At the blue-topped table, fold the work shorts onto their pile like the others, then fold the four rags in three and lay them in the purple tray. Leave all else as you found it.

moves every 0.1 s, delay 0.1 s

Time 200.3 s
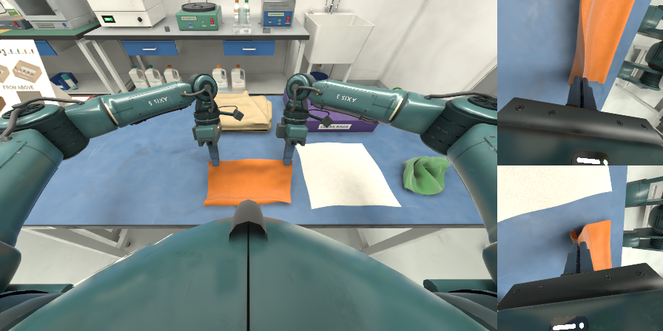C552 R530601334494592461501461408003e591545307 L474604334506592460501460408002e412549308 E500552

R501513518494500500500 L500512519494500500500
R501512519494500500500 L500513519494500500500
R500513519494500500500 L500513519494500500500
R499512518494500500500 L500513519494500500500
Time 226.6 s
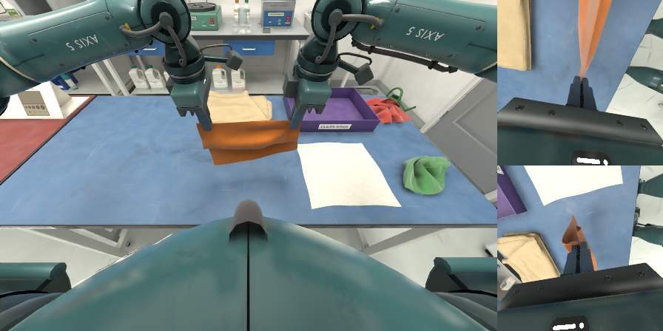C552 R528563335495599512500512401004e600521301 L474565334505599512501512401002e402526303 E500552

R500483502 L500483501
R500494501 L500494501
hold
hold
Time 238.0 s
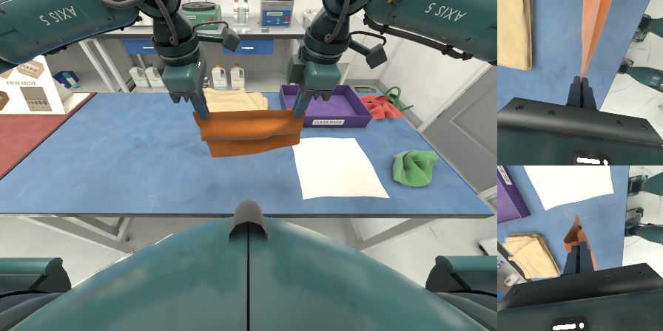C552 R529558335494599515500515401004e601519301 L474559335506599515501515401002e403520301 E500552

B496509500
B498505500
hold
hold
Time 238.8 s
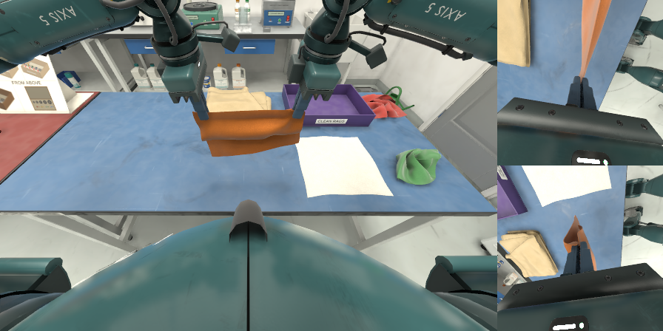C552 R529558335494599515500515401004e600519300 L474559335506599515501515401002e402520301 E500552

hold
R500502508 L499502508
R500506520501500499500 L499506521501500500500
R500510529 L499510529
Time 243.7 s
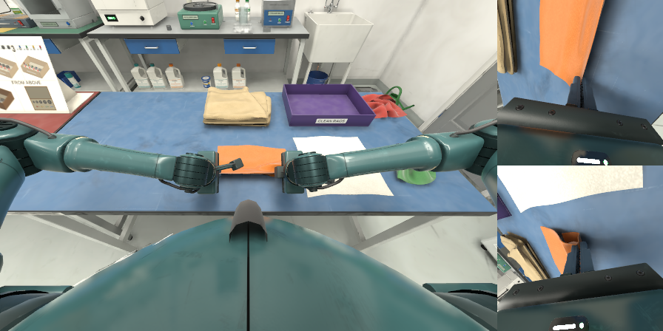C552 R528612333494583556501556417004e604549299 L474614332505582556500556417002e399551300 E500552

R500497501 L500497501500500500500
R499497499500500500507 L500497499499500500506
R499497490495500500500 L500498489494500500500
R500498480490500500500 L500498479490500500500
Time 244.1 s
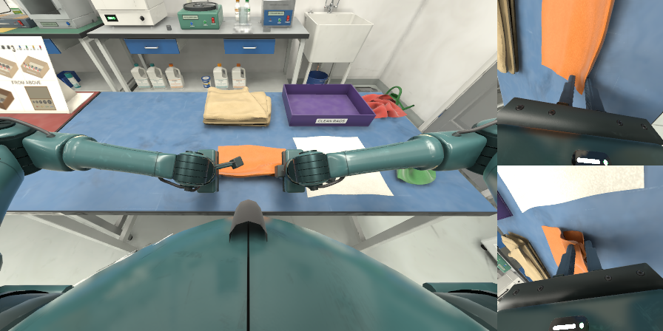C552 R528611333494583556501556417020e604548299 L474613333505583556501556417019e398550300 E500552

R501497480488500500500 L500497480489500500500
R500496486489500500500 L500496487489500500500
R500495491490500500500 L500496491489500500500
R500494493490500500507 L500495492490500500507
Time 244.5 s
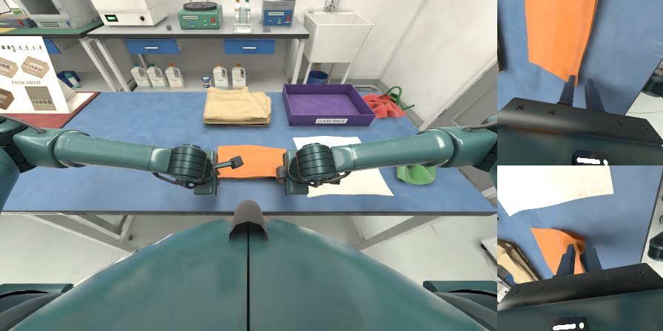C552 R528610325494590543501543410020e605546299 L474611325505590543501543410019e398548299 E500552

R500490497489500499500 L500490497490500500500
R500484503489500499508 L500484503490500500511
R500481506490500500500 L500480506490500500500e502483503
R500481508491500500504 L500481507490500500504
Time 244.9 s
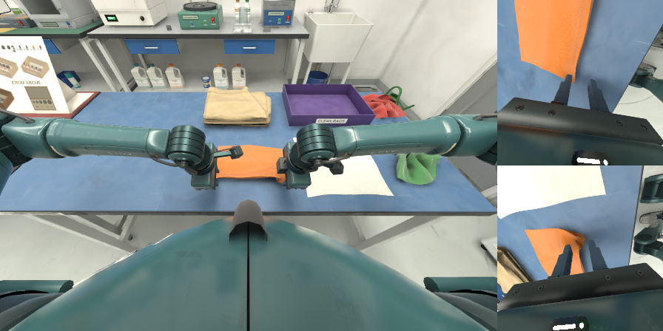C552 R528605324495596528501528404032e605542299 L474607324505596529501529404032e397545300 E500552

R500487515492500500500 L500487514491501500500
R499495523492500500504 L500495523492501500504
R500499528493501500500 L500498527493500500500
R500499528493500500504e489495508 L500498528494500500504
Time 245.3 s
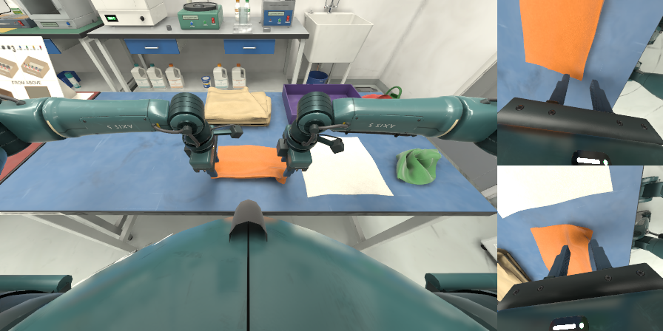C552 R528600330495599516501516401040e603539301 L474601330505599516501516401040e399540301 E500552

R500499527494500500500e486497509 L500498527494500500500
R500499527494500500500 L500500527494500500500
R502504525496501500500 L501504527495501500500
R503508522498502500500 L502508527497502500500
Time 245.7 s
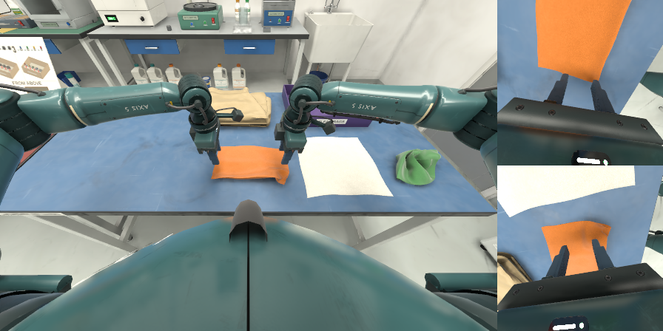C552 R528600342495600506501506400044e597539305 L474601342505600506501506400044e404541305 E500552

R503510520498502500500 L502510526498502500500
R503510520498503500500 L502510526498502500500
R503510521498503499500 L503510527498502500500
R503510519 L503509525499502500500
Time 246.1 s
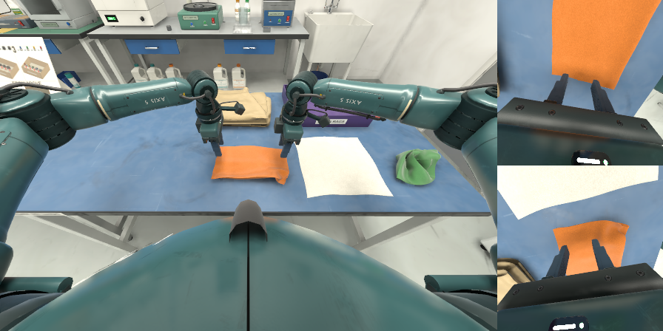C552 R529603350495600502499502400044e593541307 L474605351505600502498502400044e412543308 E500552

R502506511499501500500 L501506515
R500502504 L500502505
hold
R500500500 L500500500500500500500
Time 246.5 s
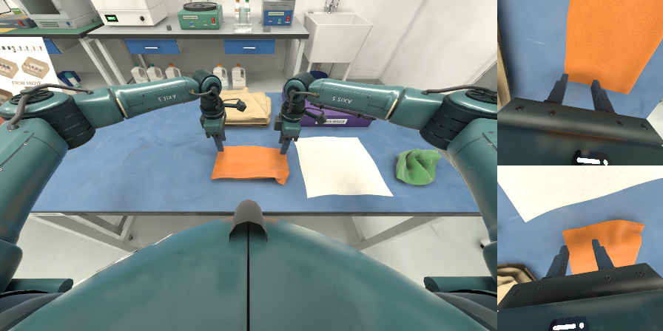C552 R530606356495600500496499400044e590543308 L475608360505600500496500400044e417544310 E500552

hold
hold
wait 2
L501500500
hold
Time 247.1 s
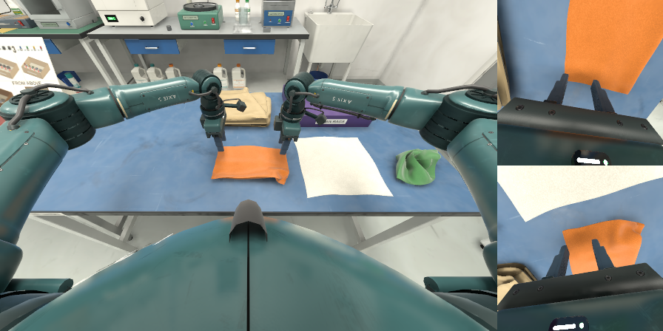C552 R530606356495600500496500400044e590543308 L475608360505600500496500400044e417544310 E500552

hold
hold
R500507500 L500507500
R500513499 L500514499
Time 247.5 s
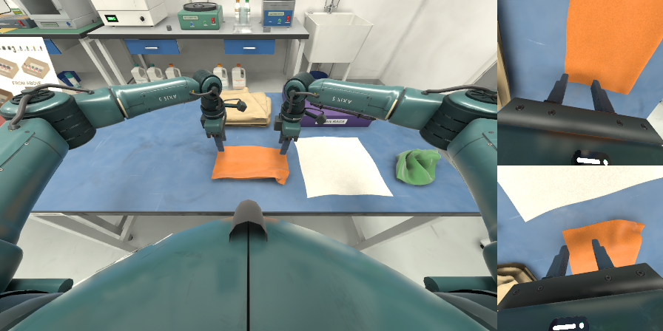C552 R530606356495600500496500400044e590543308 L475608360505600500496500400044e417544310 E500552

R500517498 L500517499
R500516499 L500516499
R500513499 L500513499
R500511500 L500510500
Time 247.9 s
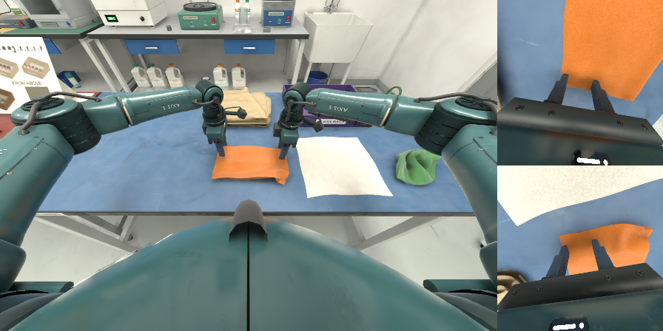C552 R530613356495600500496500400044e589546308 L475615359505600500496500400044e418547310 E500552

R500509500 L500509500
R500508500 L500508500
R500505500 L500505500
hold
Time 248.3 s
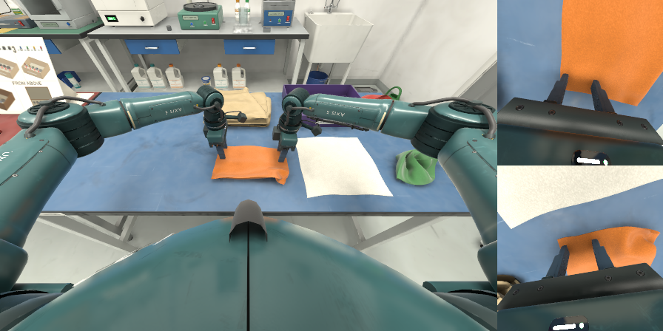C552 R530616356495600500496500400044e589548308 L475618359505600500496500400044e418549310 E500552

hold
R500503500500500500497 L500503500500500500497
hold
R500503500500500500497
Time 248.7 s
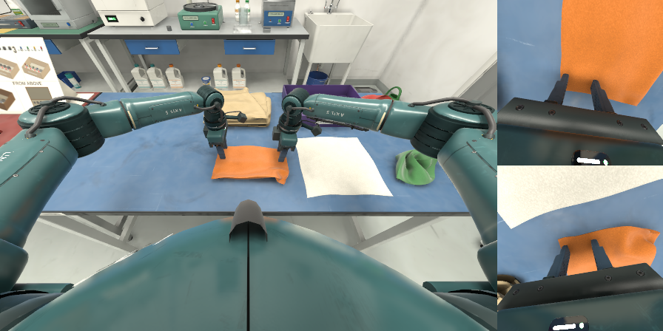C552 R530616356495600500496500400041e589548308 L475618359505600499496500400041e418549310 E500552

hold
R500503500500500500497 L500503501500500500497
hold
L500503500501500500497
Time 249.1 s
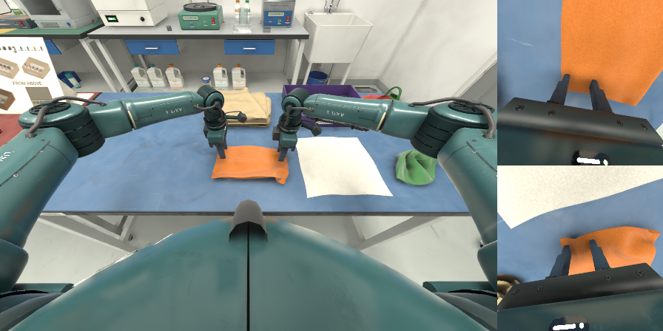C552 R530616356495600500496500400036e589548308 L475618359505600499496499400038e418549310 E500552

hold
R500503500500500500497 L500503501500500500497
R500503500500500500496
hold
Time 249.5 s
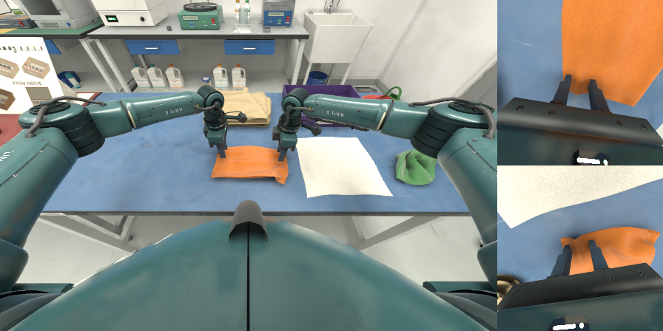C552 R530616356495600500496500400032e589548308 L475618359505600499496499400032e418549310 E500552

hold
R501503500500500500497 L500503500501500500497
R501503500500500500509 L500503500501500500496
hold
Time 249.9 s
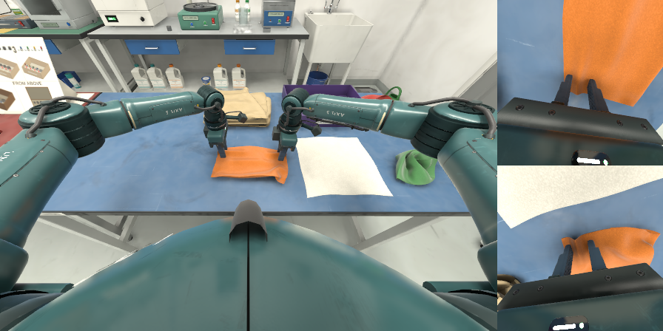C552 R530616356495600500496500400029e589548308 L476618359505600500496500400029e418549310 E500552

hold
R501503500500500500497 L499503501500500500497
L499503501500500500496
hold
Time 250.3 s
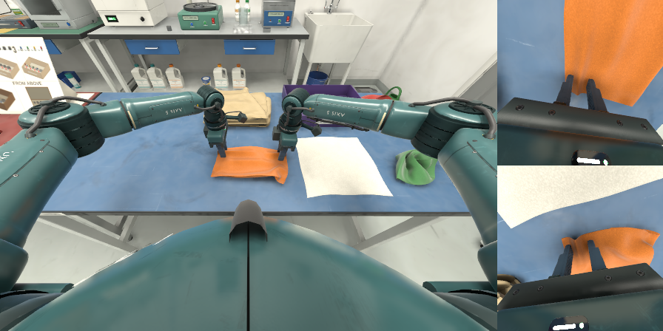C552 R530616356495600501496500400028e589548308 L475618359505600500496500400025e418549310 E500552

L500503500500500500503
R501503500500500500497 L500503500500500500490
L500503501500500500490
L500503500500500500497
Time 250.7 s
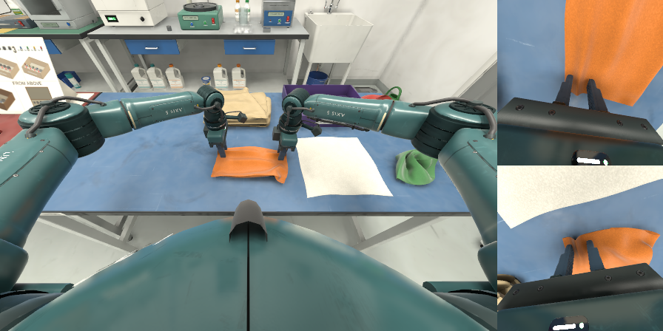C552 R530616356495600501496500400025e589548308 L475618359505600499496500400023e418549310 E500552

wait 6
L499503500
hold
hold
hold
hold
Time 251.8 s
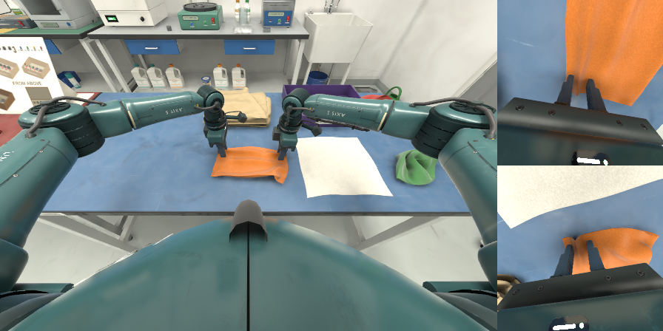C552 R530616356495600501496500400025e589548308 L475618359505600499496500400024e418549310 E500552

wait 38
R500503500500500500496 L499503500500500500497
hold
hold
hold
R501503500499500500496 L500503501500500500496
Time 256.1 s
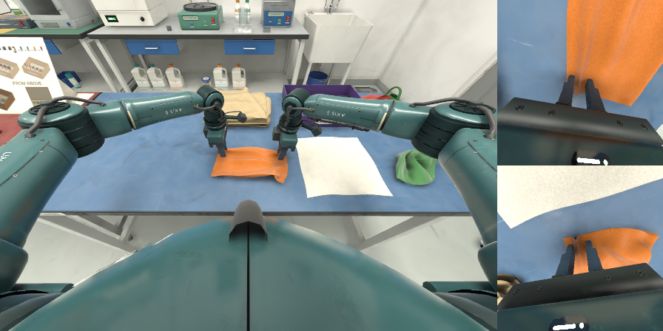C552 R530616356495600501496501400021e589548308 L475618359505600499496500400021e418549310 E500552

hold
R500503500500500499500
hold
R501503500500500500497 L499503500501500500496
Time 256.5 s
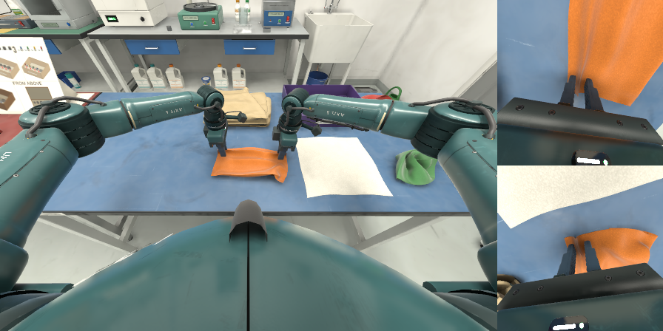C552 R530616356495600501496500400018e589548308 L475618360505600499496499400018e418549310 E500552

hold
R501503500500500500497
hold
R500503500500500500497 L499503500500500500497
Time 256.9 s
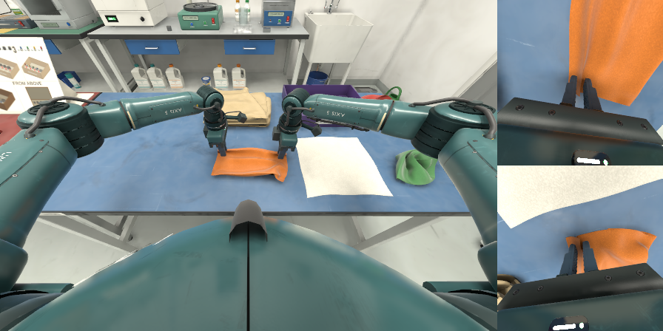C552 R530616356495600501496500400012e589548308 L475618359505600500496500400014e418549310 E500552

hold
L500503501500500500497
hold
R501503500499500500497
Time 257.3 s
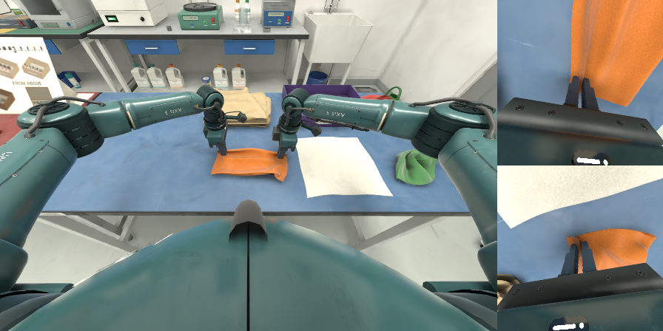C552 R530616356495600501496501400009e589548308 L475618359505600500496500400007e418549310 E500552

hold
R500503500500500500505
hold
R501503500500500500497 L499503500500500500497
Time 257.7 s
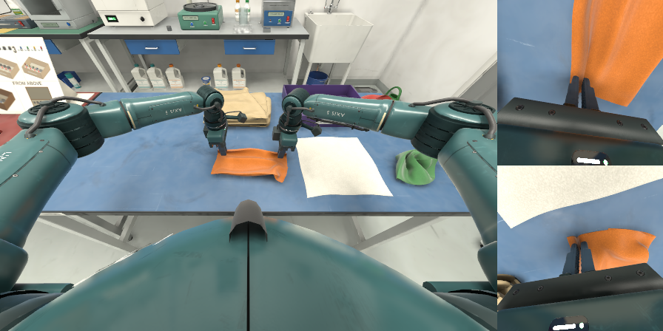C552 R530616356495600501496501400006e589548308 L476618359505600500496500400007e418549310 E500552

hold
hold
hold
hold
R501503500499500500504 L500503500500500501497
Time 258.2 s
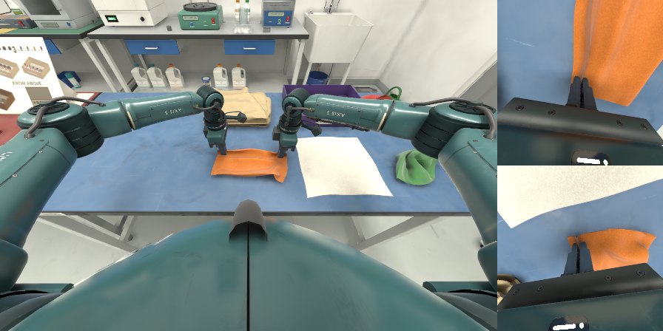C552 R530616356495600501496501400003e589548308 L475618359506600500496500400002e418549310 E500552

hold
hold
L499503500500500500504
R500503500500500499500
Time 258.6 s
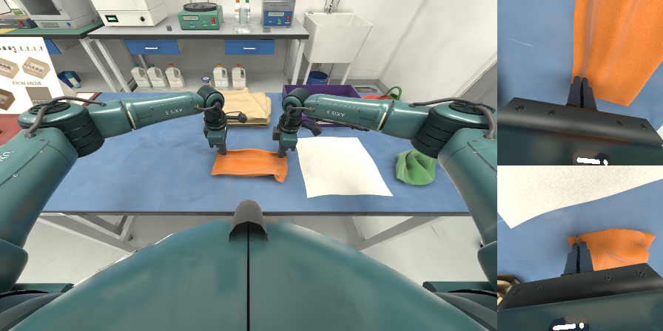C552 R530616356494600500496500400003e589548308 L475618359505600500496500400002e418549310 E500552

hold
hold
R501497500 L500497500
R501491500 L500491500
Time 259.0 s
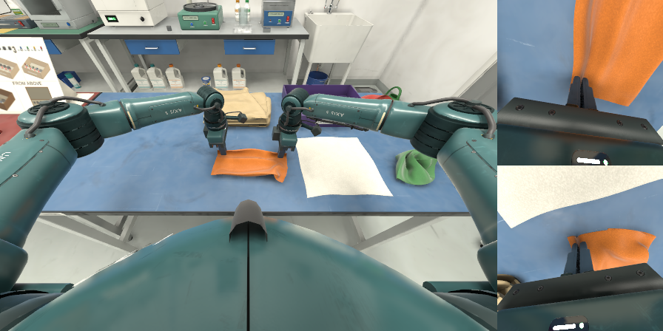C552 R530616356495600500496500400003e589548308 L475618359505600500496500400002e418549310 E500552

R500486500 L500485501
R499483499 L499483499
R498477495500499500500 L497477492500499500500
R496470491 L496470486500498500500
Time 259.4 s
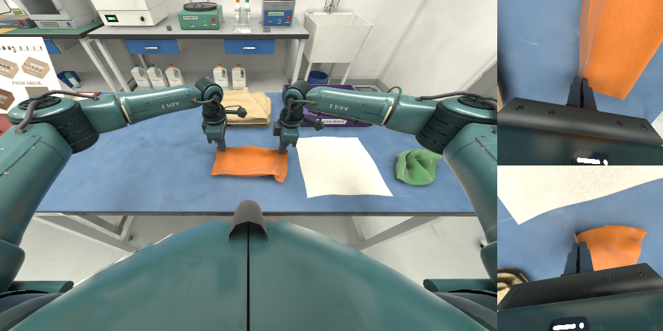C552 R530610355495600500496500400003e589545308 L475612359505600500496500400002e417547310 E500552

R495465489500498500500 L495466482499498500500
R495466488499498500500 L495466482499498500500
R496467488499498500500 L494466482499497500500
R496467488500498500500 L495466482500498500500
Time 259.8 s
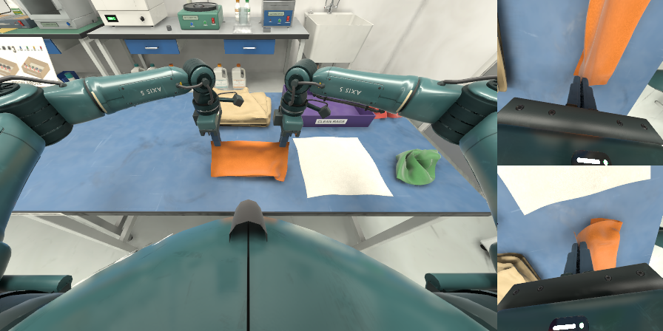C552 R528595351495600500499500400003e592539308 L473597351505600500499500400002e411540308 E500552

R497467485501498500500e505481497 L497468481501499500500
R498468482502499500500 L499469480502500500500
R500470480503500500500 L500470479503500500500
R500470479503500501500 L500470479503500500500
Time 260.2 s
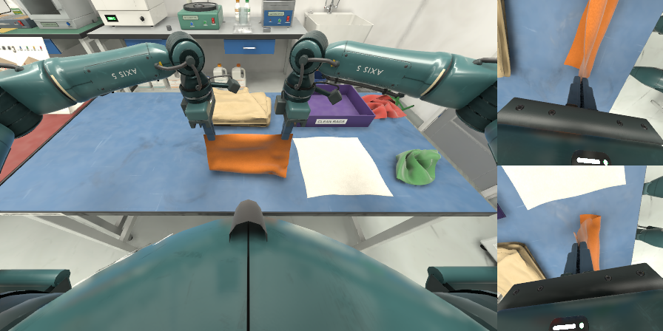C552 R527582344495600503501503400003e594532306 L472583343505600503501503400002e405534305 E500552

R500469480503500500500 L500470480503500501500e492481493
R500469480503500500500 L500470479503500501500
R500470480503500500500 L500469479503500500500
R500470479503500500500 L500470479503500500500
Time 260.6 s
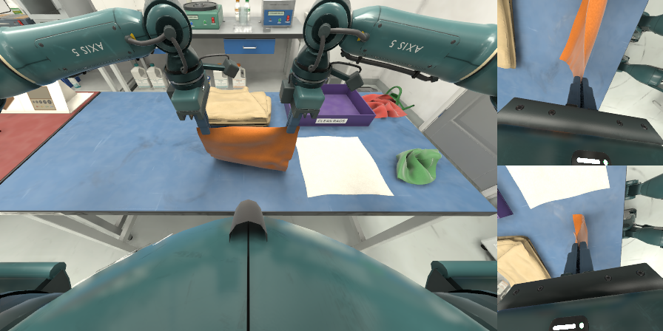C552 R527568335495600508501508400003e598525303 L472570334505600508501508400002e401526302 E500552

R500475477502500500500 L500476477502500500500
R500481474502500500500e506485492 L500482475502500500500
R500485473502500500500 L499485473502500500500
R500485473502500500500 L500485472502500500500
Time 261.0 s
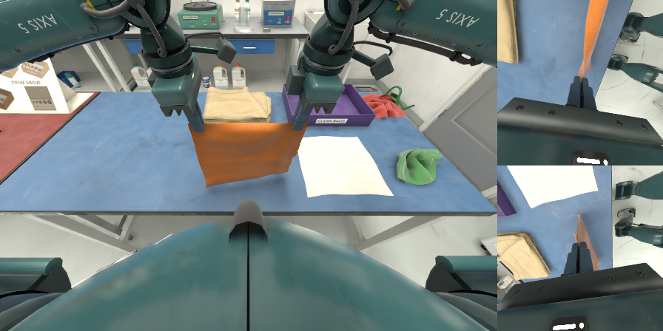C552 R527558324495599512501512401003e601519300 L472560324505599512501512401002e399521299 E500552

R500484473 L500485473502500500500
R500485475501500500500 L500486475502500500500
R500491484501500500500 L500492484
hold
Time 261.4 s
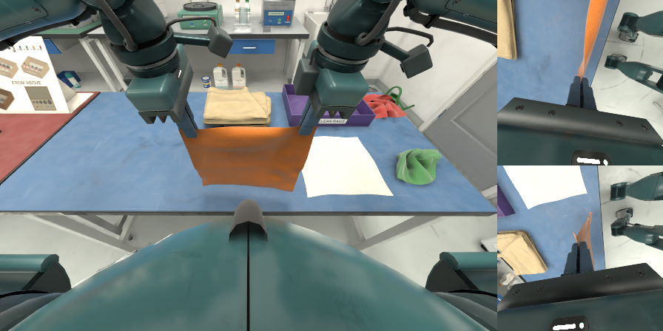C552 R527552314495599515501515401003e603515297 L472554313505599516501515401002e397517297 E500552

L500500500
hold
L500500500
hold
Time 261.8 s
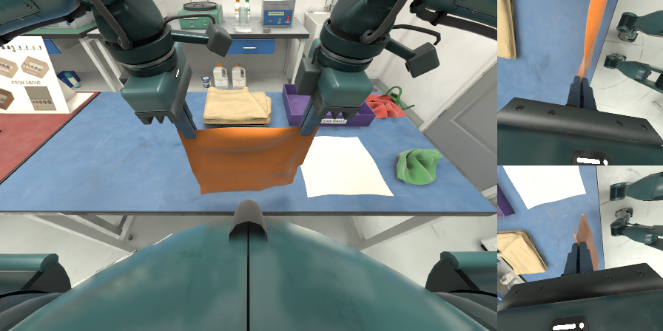C552 R527552313495599515501515401003e603514297 L472554313505599515501515401002e397516296 E500552

hold
hold
hold
hold
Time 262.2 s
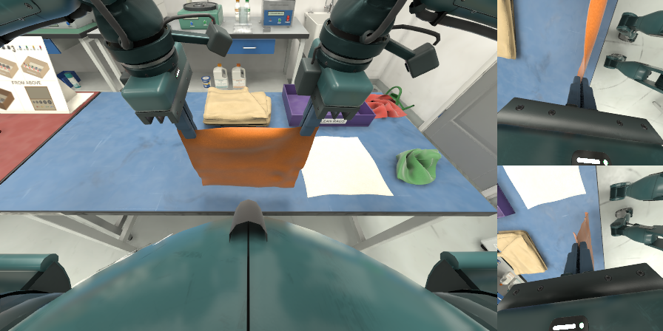C552 R527552313495599515501515401003e603514297 L472554313505599515501515401002e397516296 E500552

hold
hold
hold
hold
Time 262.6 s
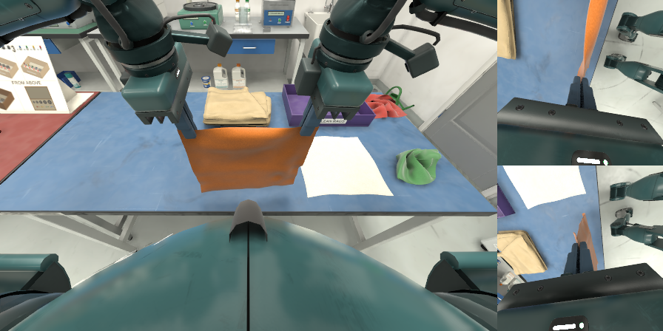C552 R527552313495599515501515401003e603514297 L473554313505599515501515401002e397516296 E500552

hold
hold
hold
hold
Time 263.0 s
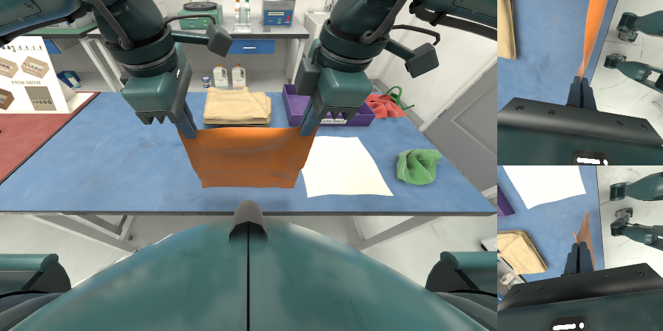C552 R527552313495599515501515401003e603514297 L473554313505599515501515401002e397516296 E500552

hold
hold
hold
hold
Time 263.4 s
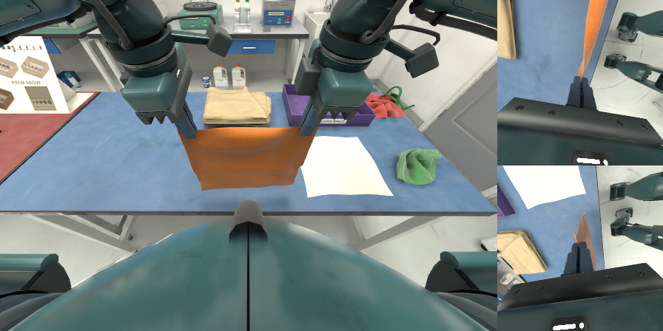C552 R527552313495599515501515401003e603514297 L473554313505599515501515401002e397516296 E500552

hold
hold
hold
hold
